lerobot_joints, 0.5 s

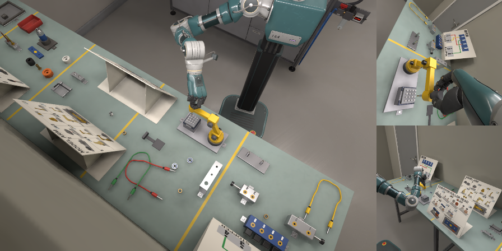R joints 28 59 -11 117 65 -80 -20, 516 -281 223, 22 -23 -95, 71 71 -1, 16, tips 16 30 124, 24 60 125, 6 62 125, -10 43 56, -22 42 51. Torso joints 761. Base. Camera 1037 -129 1076, -43 -14 -89, -33 94 0
{"j1.pos": 28.0, "j2.pos": 58.8, "j3.pos": -10.7, "j4.pos": 117.2, "j5.pos": 64.8, "j6.pos": -79.9, "j7.pos": -19.8, "grip.pos": 17, "thumb_x.pos": 15.8, "thumb_y.pos": 29.8, "thumb_z.pos": 123.9, "index_x.pos": 24.1, "index_y.pos": 59.9, "index_z.pos": 125.4, "middle_x.pos": 5.5, "middle_y.pos": 61.6, "middle_z.pos": 125.1, "ring_x.pos": -10.3, "ring_y.pos": 42.8, "ring_z.pos": 56.1, "little_x.pos": -22.0, "little_y.pos": 42.2, "little_z.pos": 50.8, "t1.pos": 761.5, "forward.pos": 0.0, "left.pos": 0.0, "turn_left.pos": 0.0}

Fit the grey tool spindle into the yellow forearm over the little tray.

{"j1.pos": 26.2, "j2.pos": 58.6, "j3.pos": -10.8, "j4.pos": 117.3, "j5.pos": 63.8, "j6.pos": -78.4, "j7.pos": -20.0, "grip.pos": 1, "thumb_x.pos": 16.2, "thumb_y.pos": 42.7, "thumb_z.pos": 120.0, "index_x.pos": 22.3, "index_y.pos": 55.0, "index_z.pos": 124.0, "middle_x.pos": 5.4, "middle_y.pos": 53.8, "middle_z.pos": 121.5, "ring_x.pos": -10.6, "ring_y.pos": 42.2, "ring_z.pos": 56.0, "little_x.pos": -21.5, "little_y.pos": 41.8, "little_z.pos": 51.1, "t1.pos": 761.5, "forward.pos": 0.0, "left.pos": 0.0, "turn_left.pos": 0.0}
